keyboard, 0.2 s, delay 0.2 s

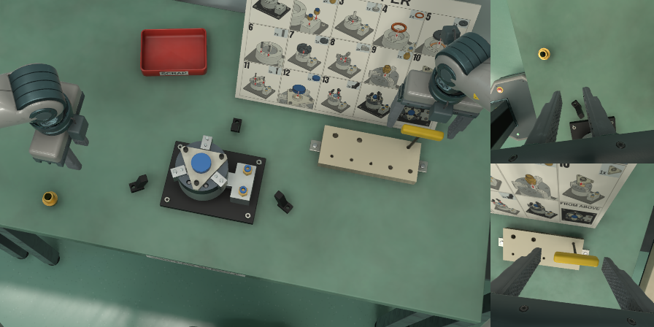R 343 1188 478, 0 100 0, 98 0 -20, 103. L -293 1169 415, 0 100 0, 20 0 98, 36. Base. Camera 1328, 1 95 32, 100 -1 0

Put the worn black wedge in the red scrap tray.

R> a48 r2 s7
